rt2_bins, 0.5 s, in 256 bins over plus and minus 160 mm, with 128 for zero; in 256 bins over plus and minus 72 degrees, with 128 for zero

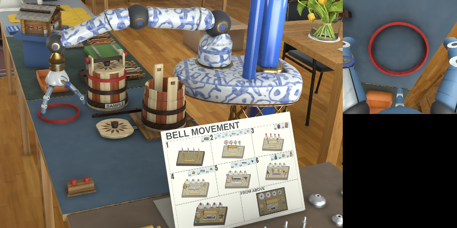R 696 142 51, 3 0 -100, 100 10 3, 142, tips 0 -98 136, 85 49 136, -85 49 136. Base. Camera 341 1925 899, -5 -89 -44, -100 4 4

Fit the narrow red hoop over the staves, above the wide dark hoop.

0 129 125 102 128 127 127 0 128 137 133 117 121 134 139 121 134 128 128 128
